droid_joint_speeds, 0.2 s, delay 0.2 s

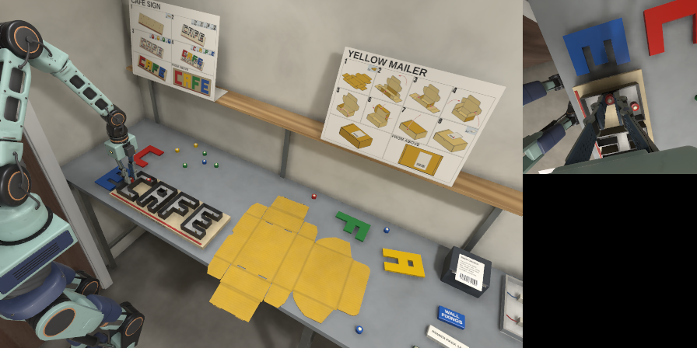R joints -31 40 -22 118 30 28 76, 440 88 849, -1 -1 -100, 100 1 -1, 19. Torso joints 394. Base. Camera -151 -836 1760, 66 36 -66, 52 -85 5

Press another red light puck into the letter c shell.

[0.04, 0.07, 0.05, -0.01, 0.04, -0.07, -0.04, 0.94, 0.000, 0.000, 0.000, 0.00]
